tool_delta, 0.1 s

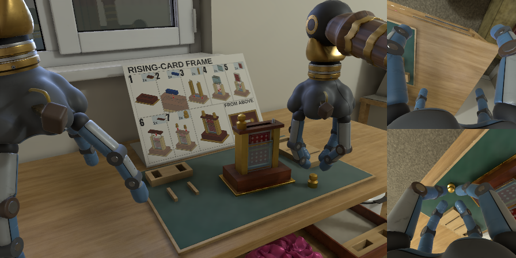R 257 298 578, 1 100 0, -44 0 90, 32, tips 0 -26 179, 26 0 179, 0 25 179, -26 0 179. L -193 221 342, 8 100 6, -5 7 -100, 195, tips 0 110 179, 110 0 179, 0 -110 179, -110 0 179. Base. Camera 1127, -2 35 94, 100 5 0

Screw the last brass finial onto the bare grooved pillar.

R500500501500500500499t500501500i501500500m501500500r500501500 L500500500 B500500500
